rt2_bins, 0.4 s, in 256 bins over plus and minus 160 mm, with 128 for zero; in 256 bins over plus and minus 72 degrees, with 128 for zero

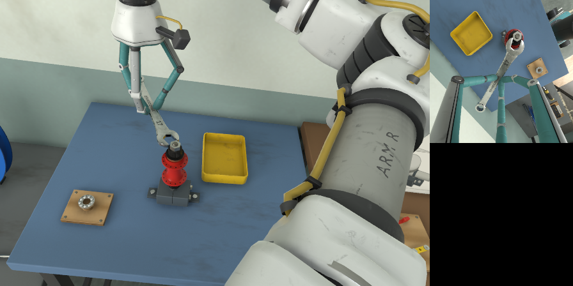R 543 -90 164, 0 -2 -100, -44 90 -1, 4, tips 0 -18 197, 4 2 198, -3 2 198. Camera 86 -187 554, 70 -6 -71, 2 -99 11

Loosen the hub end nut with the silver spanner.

0 123 133 128 128 128 137 190 128 128 128 128 128 128 128 128 128
